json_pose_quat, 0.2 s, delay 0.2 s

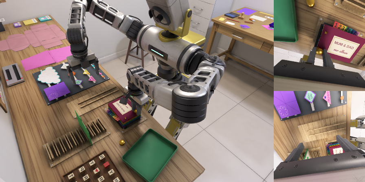R 376 -204 159, 0 0 -100, -100 7 0, 110. L 273 48 61, 0 0 -100, 2 -100 0, 23. Base. Camera 625 476 697, -47 -56 -68, -77 64 0
{"right": {"position": [0.376, -0.204, 0.159], "rotation": [0.000, 0.683, -0.731, -0.003], "gripper": 0.110}, "left": {"position": [0.273, 0.048, 0.061], "rotation": [0.001, -1.000, -0.011, -0.001], "gripper": 0.023}, "base": [0.000, 0.000, 0.000]}

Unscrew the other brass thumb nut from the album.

{"right": {"position": [0.377, -0.203, 0.159]}, "left": {"position": [0.274, 0.049, 0.061], "rotation": [-0.002, -0.879, -0.476, 0.001], "gripper": 0.012}}
